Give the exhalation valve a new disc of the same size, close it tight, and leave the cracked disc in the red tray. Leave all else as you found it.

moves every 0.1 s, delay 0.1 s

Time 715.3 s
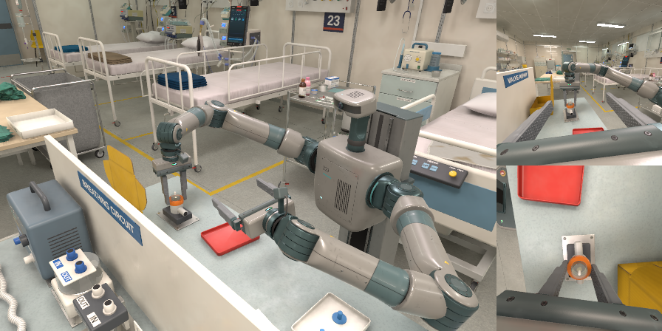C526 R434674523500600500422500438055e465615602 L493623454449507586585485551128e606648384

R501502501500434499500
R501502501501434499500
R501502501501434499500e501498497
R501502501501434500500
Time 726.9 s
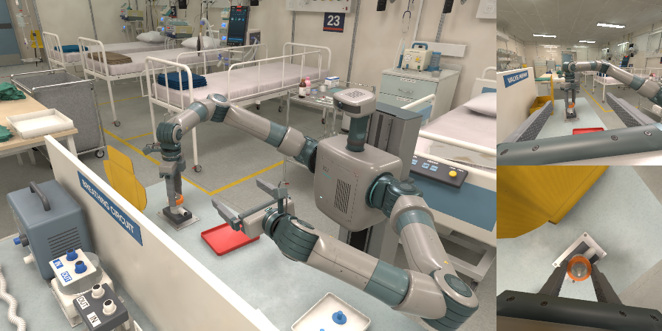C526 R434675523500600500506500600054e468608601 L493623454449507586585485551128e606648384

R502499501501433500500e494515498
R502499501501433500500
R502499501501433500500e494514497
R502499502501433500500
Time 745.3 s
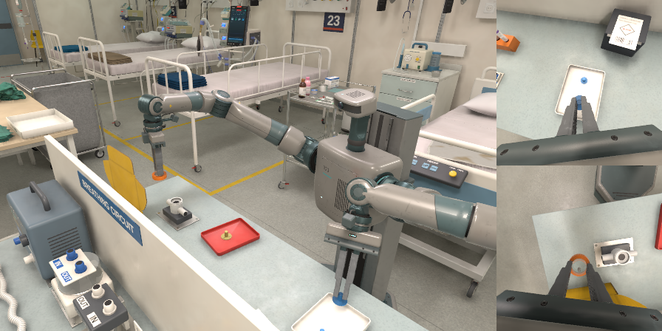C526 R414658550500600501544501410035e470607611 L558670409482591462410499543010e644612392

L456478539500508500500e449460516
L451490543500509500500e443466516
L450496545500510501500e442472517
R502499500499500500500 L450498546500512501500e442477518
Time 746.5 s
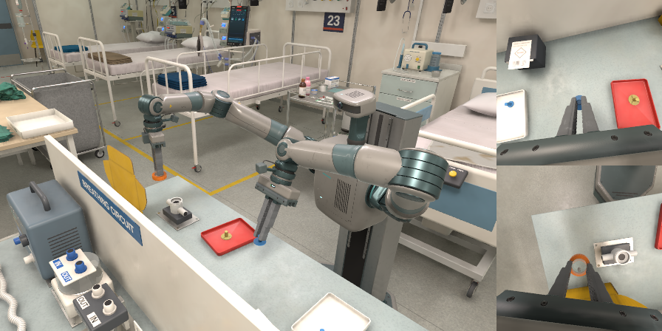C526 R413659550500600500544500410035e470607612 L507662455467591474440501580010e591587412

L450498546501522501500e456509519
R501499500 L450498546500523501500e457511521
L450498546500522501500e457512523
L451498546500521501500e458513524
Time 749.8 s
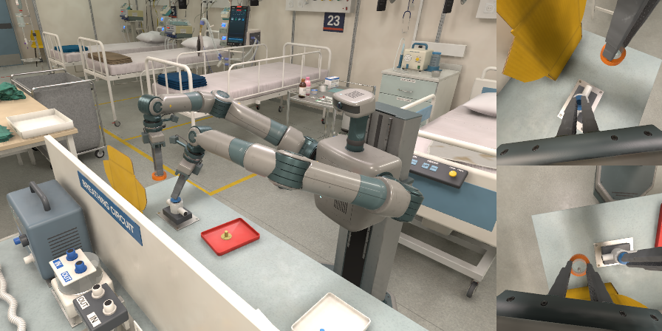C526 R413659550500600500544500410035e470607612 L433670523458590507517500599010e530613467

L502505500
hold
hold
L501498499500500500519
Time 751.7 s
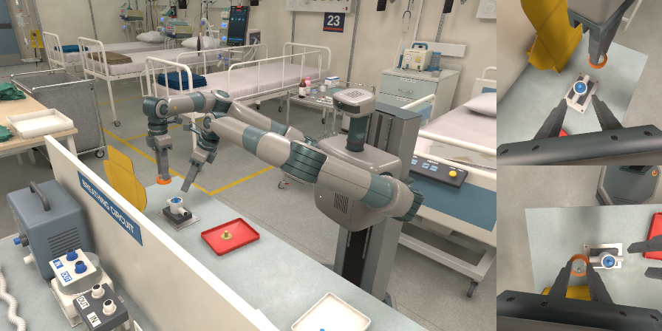C526 R420658541500600500555500416035e470606608 L446656519457590507517500599059e540601456

R525498470500480500500 L559485486500499499503
R526500468500481500500 L549488488
R526502468500484500500 L538491490
R520507475e496505485 L523495494
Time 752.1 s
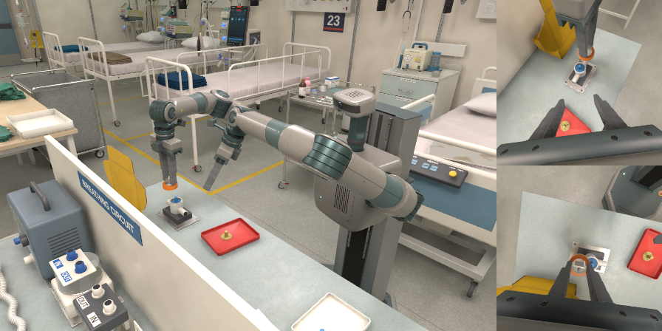C526 R429658529499600501575501434035e470604603 L468650514457590506515501599069e552592444

R512511486e495508491
R505510495499499499500
hold
hold
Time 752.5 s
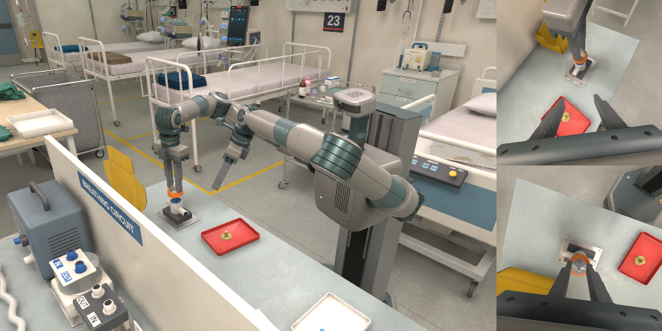C526 R434662523500600501581501441035e469606600 L474649512457590506515500599069e555590441

hold
R502504499
R501510499501499501500
R501514500
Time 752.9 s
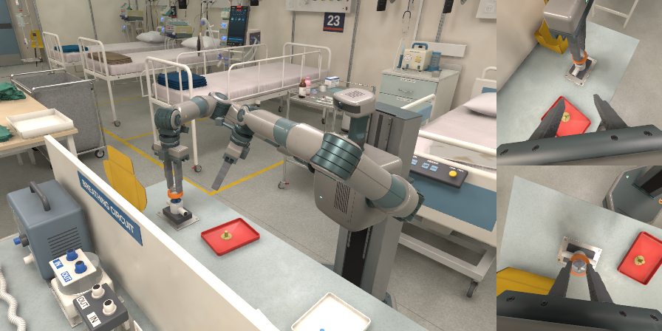C526 R434662523500600500581500441035e469606600 L474649512458590506515500599069e555590441

R501513500
R501510500
R501508500
R501507500
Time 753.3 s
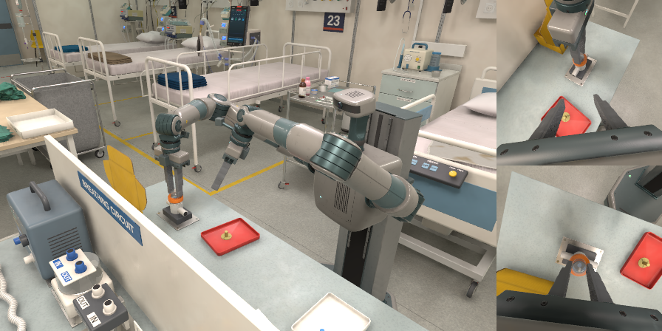C526 R434667523500600501581501442035e468608600 L474649512458590506515500599069e555590441

R501507500
hold
hold
hold
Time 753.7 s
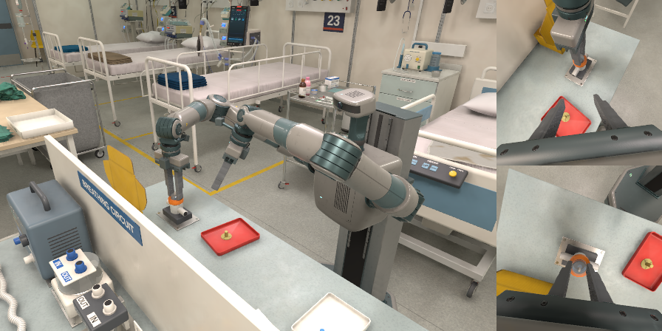C526 R434670523500600501581501442035e468609601 L474649512458590506515500599069e555590441

hold
R502499500500500500533
hold
hold
hold
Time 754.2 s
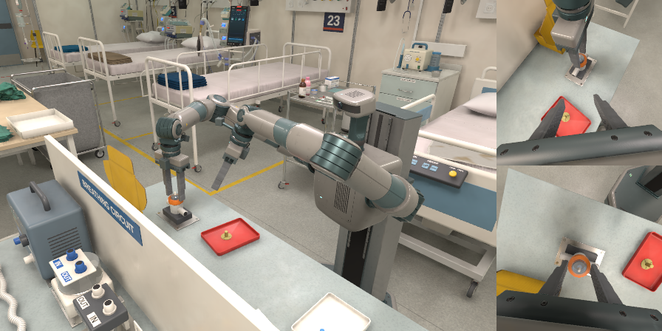C526 R434670523500600501581501442068e468609601 L474649512458590506515500599069e555590441

R501501499
R501505499
R501509499
R501510500
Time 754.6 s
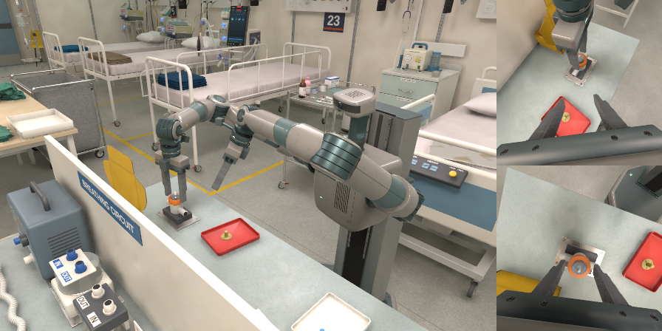C526 R434671523500600501581501442068e468609601 L474649512458590506515500599069e555590441

R501508500
hold
hold
hold
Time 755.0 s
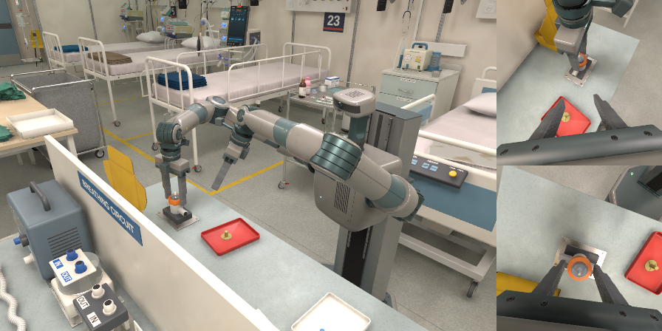C526 R434674523500600501581501442068e467610601 L474649512458590506515500599069e555590441

R502499500499500500496
R502499500499501500476
hold
hold
hold
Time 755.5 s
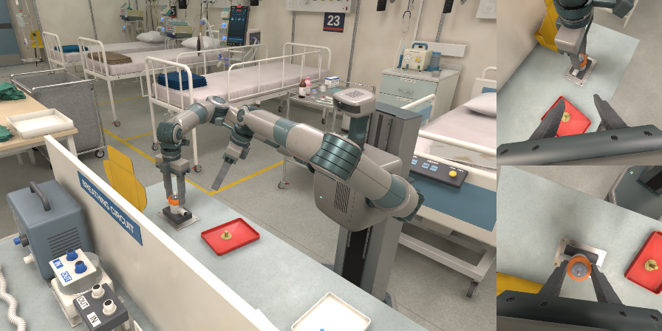C526 R434674523500600500581500441054e467610601 L474649512458590506515500599069e555590441

R501499500500504500500
R502499500500523500500e500500498
R502499500500544500500
R502499500499560500500
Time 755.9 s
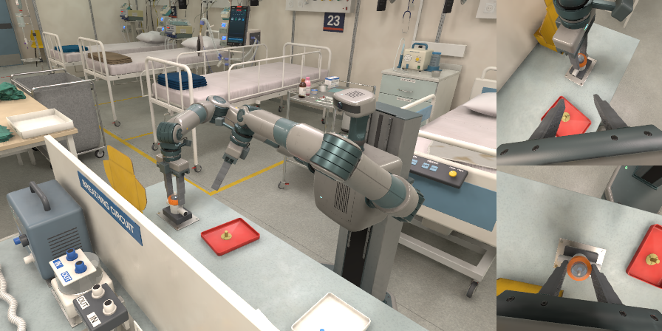C526 R434674523499600500571500430054e467610601 L474649512458590506515500599069e555590441

R501499500499565500500e504491496
R501499500499567500500
R501499500499567500500e504491495
R501499500499568500500
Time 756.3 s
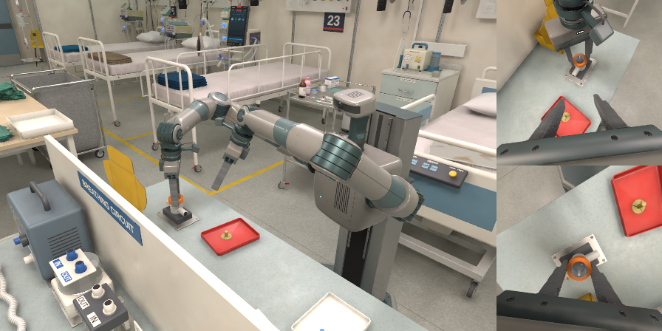C526 R434675523499600500501500400054e469606601 L474649512458590506515500599069e555590441

R501499500499568500500
R501499500499568500500e505489495
R501499500499568500500
R501499500499568500500e503494497
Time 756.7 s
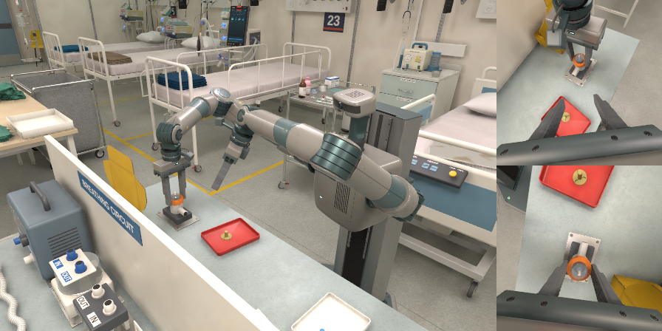C526 R434675523500600500427500431054e471601599 L474649512458590506515500599069e555590441

R501499500499567501500e501498498
R501499500500567501500e499502499
R502499500500567501500e499502499
R502499500500568501500e499502499
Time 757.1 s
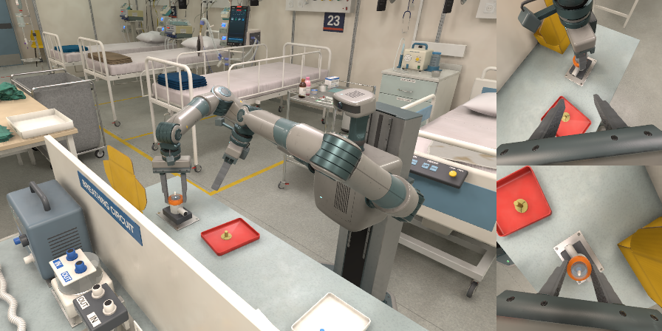C526 R434675523500600500400500506054e472599599 L474649512458590506515500599069e555590441

R502499500500568501500e499501498
R502499500500568501500e500501498
R502499500500567501500e500501498
R502499500500567500500e499501497
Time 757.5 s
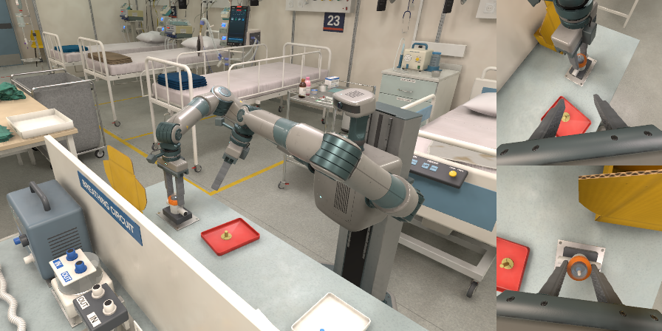C526 R434675523500600500437500577054e472600599 L474649512458590506515500599069e555590441

R502499500500567500500e499501497
R502499500500568500500e499501497
R502499500500568500500e499502497
R502499500500568500500e499502497
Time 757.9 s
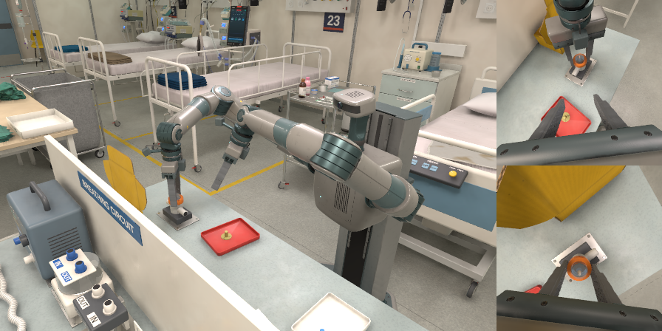C526 R434675523499600500513500599054e472599599 L474649512458590506515500599069e555590441

R502499500500568500500e499502497
R502499500500568500500e498502497
R502499500499567500500e498502497
R502499500499567500500e498502498
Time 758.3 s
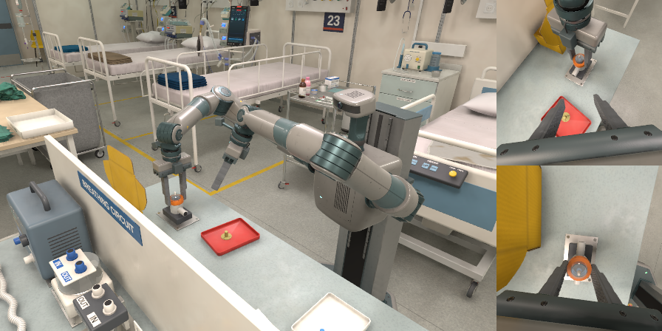C526 R434675523499600500575500566054e472599599 L474649512458590506515500599069e555590441

R502499500499564500500e499502498
R502499500499545500500
R502499500500520500510
R502499499500485500500e495508499
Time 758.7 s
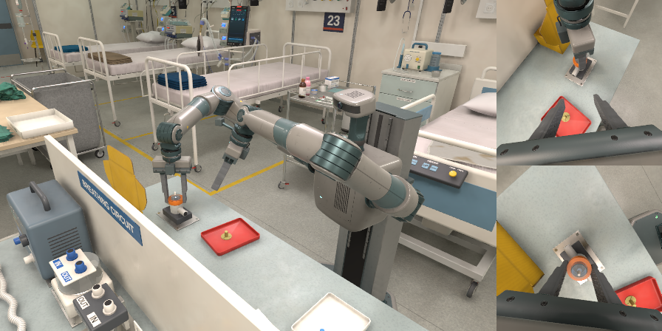C526 R434675523500600500600500495054e473599599 L474649512458590506515500599069e555590441

R502499499500456500500
R501499500500439500500e491517502
R500499500500433501500
R501499500500432501500e491517502
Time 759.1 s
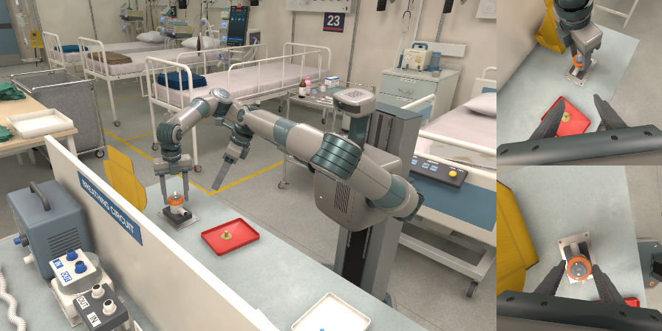C526 R434675523500600500590500543064e471602600 L474649512458590506515500599069e555590441

R501498500500431501500
R501499500500431500500e492516500
R501499500501431500500
R501499500500431500500e493516499
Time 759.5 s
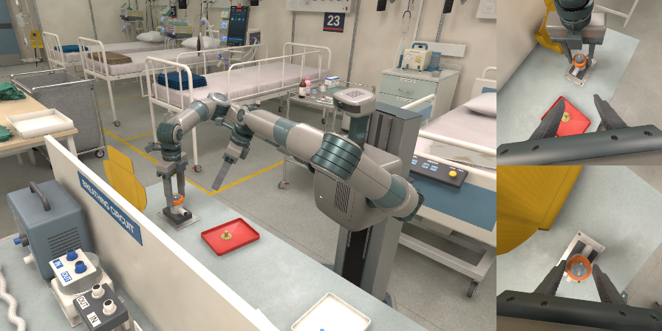C526 R434675523500600500528500596064e469607601 L474649512458590506515500599069e555590441

R502499499500431501500
R502499500500431501500e493515500
R502499500500431501500
R501498500500432500500e494514498
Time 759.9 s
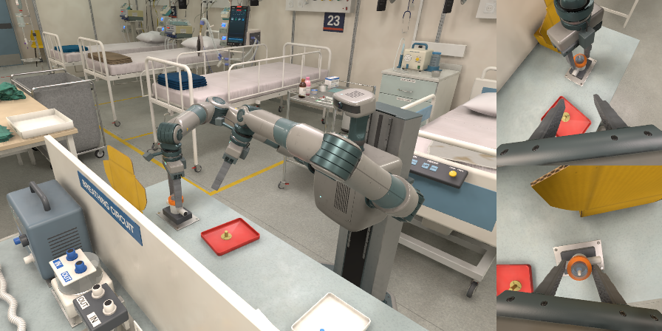C526 R434675523499600500448500585064e467611602 L474649512458590506515500599069e555590441

R501499500501432500500
R501499500501432500500e495513497
R501499499500431500500
R501499500500432500500
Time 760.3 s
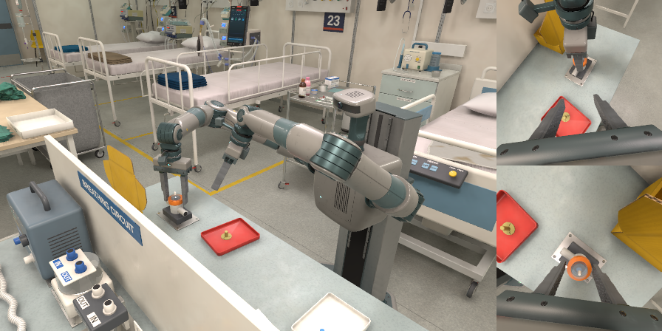C526 R434675523500600500402500519064e465615602 L474649512458590506515500599069e555590441

R501499500500433500500
R502499500500433501500
R502499499500433501500
R501499499501433500500e502496497
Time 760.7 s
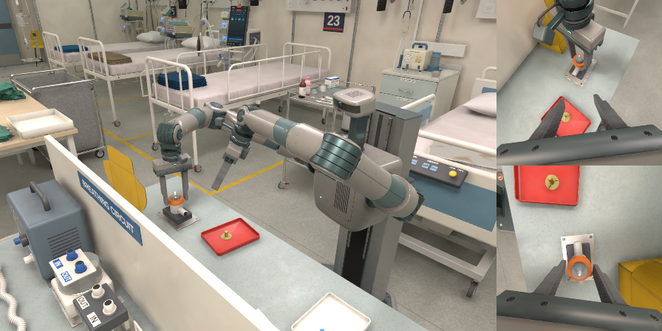C526 R434675523500600499419499441064e465617602 L474649512458590506515500599069e555590441

R501499500501434500500
R501498500501434500500
R502498500500434500500
R501498500500433500500
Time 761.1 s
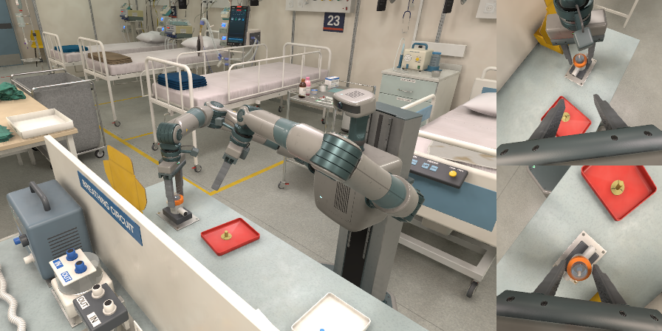C526 R434675523500600500486500401064e465616602 L474649512458590506515500599069e555590441

R501499500500433500500
R501499499500432501500
R502499499500432501500
R502499500500448501500e497507497
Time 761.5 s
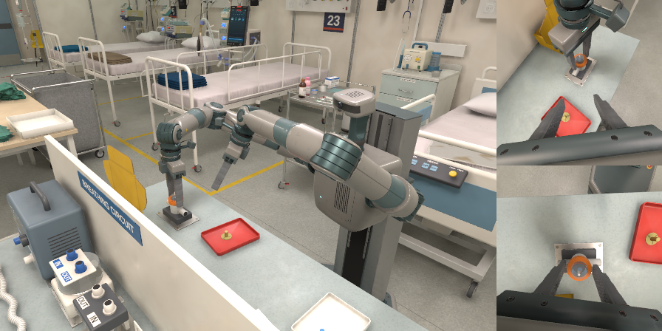C526 R434675523500600499563500422064e465617602 L474649512458590506515500599069e555590441

R502499500501470500500
R501499500
hold
hold
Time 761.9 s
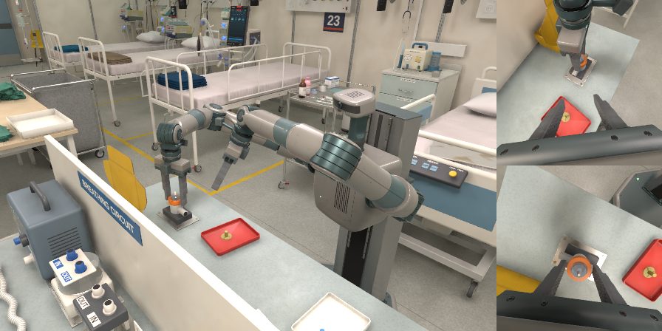C526 R434675523500600500587500450064e464618602 L474649512458590506515500599069e555590441

R502499500500523500480e507481498
R502499500499546500500
R502497500499563501500
R502497500500568500500
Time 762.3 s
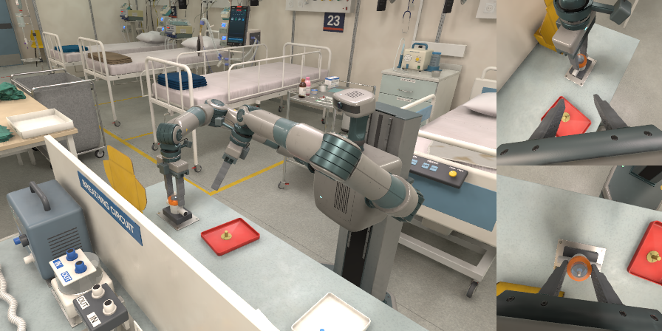C526 R434675523500600500566500425055e466614602 L474649512458590506515500599069e555590441

R502497500500569500500
R502497500500568500500
R502497500499568500500e505488495
R502497500499568500500
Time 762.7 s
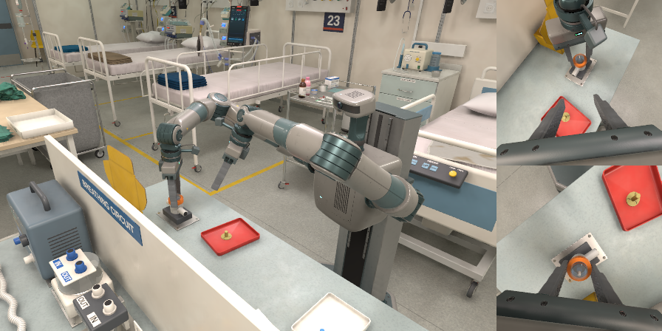C526 R434675523500600500489500401055e469607601 L474649512458590506515500599069e555590441

R502497500499566500500e503493496
R502497500499564500500
R502497500499565500500e503493496
R502497500499566500500
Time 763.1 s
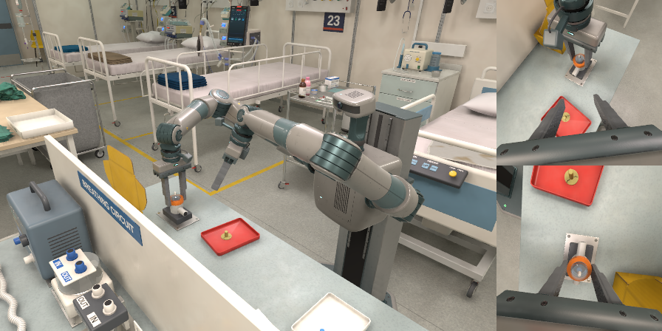C526 R434675523500600500421500438055e470603600 L474649512458590506515500599069e555590441

R502497500500567500500e504491494
R502497500500568500500e502495495
R502497500500568500500e500499496
R502497500500569500500e499501497
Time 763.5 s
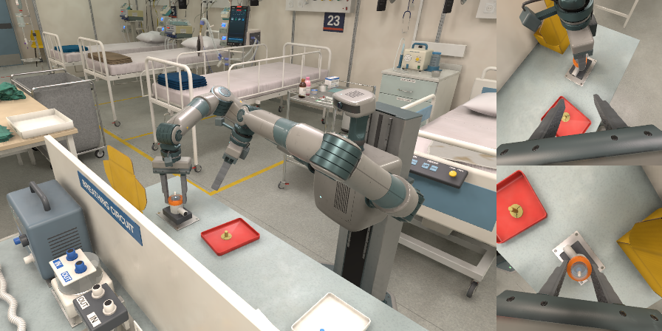C526 R434676523500600500401500515055e472600599 L474649512458590506515500599069e555590441

R502497500500569500500e499501497
R502497500500568500500e499502497
R502497500500568500500e499502497
R502497500500568500500e499502497
